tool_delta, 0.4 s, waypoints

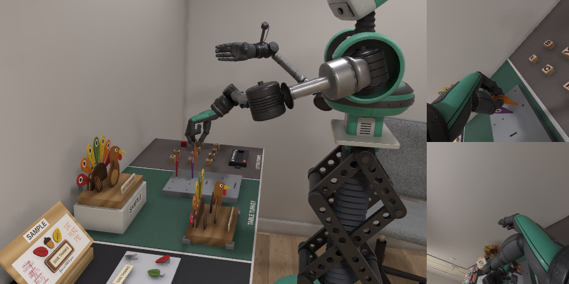R 80 131 1627, -37 1 -93, -93 5 37, 96, tips 15 -12 123, 21 106 124, 4 106 125, -13 107 122, -28 104 102. L -39 454 1401, -12 97 -20, 98 9 -17, 0, tips 15 -40 124, 24 -53 126, 6 -54 125, -10 -42 56, -22 -42 51. Base. Camera 589, 2 30 95, 100 -5 0

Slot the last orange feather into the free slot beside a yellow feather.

R501500500500500500500 L457504430500479502500t502483493i498508497m499508496r500500500l501501501 B500500500
